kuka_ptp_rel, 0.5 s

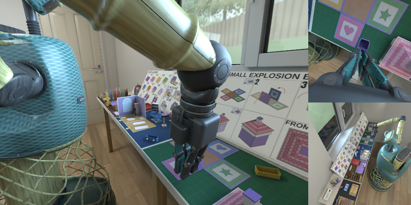R joints 147 54 17 113 -55 -59 -9, 632 -391 72, -7 17 -98, 58 -79 -18, 6. Torso joints 441. Camera 567 -686 304, -2 97 -24, 100 1 -5

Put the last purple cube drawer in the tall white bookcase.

PTP_REL {A1 0.97, A2 -5.99, A3 3.25, A4 10.49, A5 -0.14, A6 6.14, A7 13.92}
GRIP(3.8)
